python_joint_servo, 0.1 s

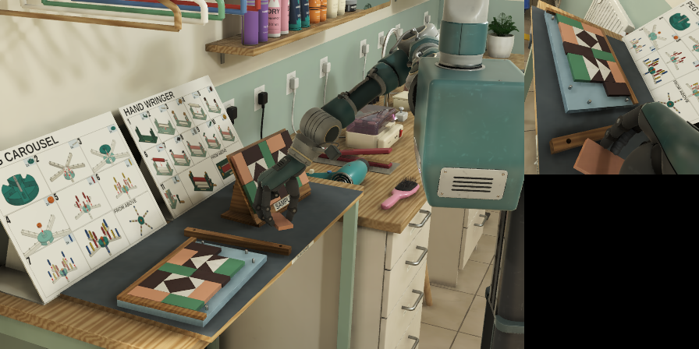R joints 49 94 -82 131 52 -28 26, 373 -270 954, 1 1 -100, 88 47 2, 31, tips 15 17 124, 24 62 126, 6 63 125, -10 43 56, -22 42 51. Torso joints 788. Base. Camera 245 1249 1609, 10 -93 -34, -99 -11 1
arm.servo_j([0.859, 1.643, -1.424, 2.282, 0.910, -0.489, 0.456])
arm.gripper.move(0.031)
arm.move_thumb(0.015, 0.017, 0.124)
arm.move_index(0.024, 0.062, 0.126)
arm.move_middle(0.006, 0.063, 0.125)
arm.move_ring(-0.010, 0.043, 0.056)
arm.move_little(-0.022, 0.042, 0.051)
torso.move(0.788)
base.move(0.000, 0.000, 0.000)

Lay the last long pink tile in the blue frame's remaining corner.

arm.servo_j([0.864, 1.557, -1.373, 2.233, 1.122, -0.517, 0.159])
arm.gripper.move(0.016)
arm.move_thumb(0.016, 0.032, 0.122)
arm.move_index(0.023, 0.054, 0.123)
arm.move_middle(0.005, 0.057, 0.123)
arm.move_little(-0.021, 0.042, 0.051)
